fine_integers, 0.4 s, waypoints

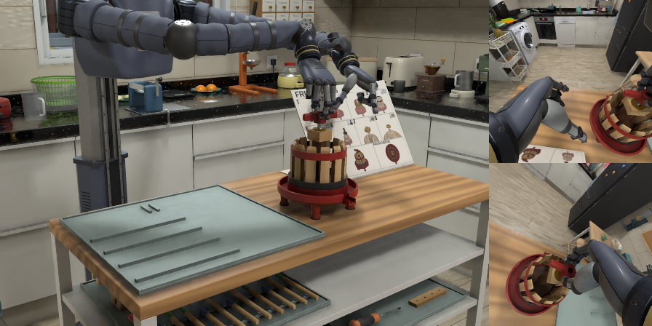R 699 -40 248, -1 -6 -100, 79 -62 3, 23, tips 15 26 124, 24 63 125, 6 64 126, -10 43 56, -22 42 51. L 728 137 237, 0 -57 -82, -100 0 0, 70, tips 15 12 123, 15 -103 125, 6 -44 74, -10 -40 66, -21 -39 59. Base. Camera 1231 -1312 499, -49 83 -27, 86 51 0
69908,-3973,24755,27802,13515,-625,2261,1505,2593,12387,2407,6271,12525,648,6436,12558,-993,4312,5607,-2201,4219,5057,72795,13731,23693,18766,-18727,5893,7035,1514,1210,12305,1525,-10261,12472,635,-4387,7377,-989,-3994,6616,-2121,-3948,5902,0,0,0

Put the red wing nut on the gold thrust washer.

69810,-3904,24646,27861,13471,-698,2485,1450,2367,12395,2410,6461,12539,662,6634,12569,-1009,4293,5600,-2167,4221,5046,72790,13836,23673,18762,-18724,5899,7042,1483,1187,12303,1527,-10550,12361,636,-4373,7349,-997,-4003,6565,-2171,-3943,5834,2,-3,3
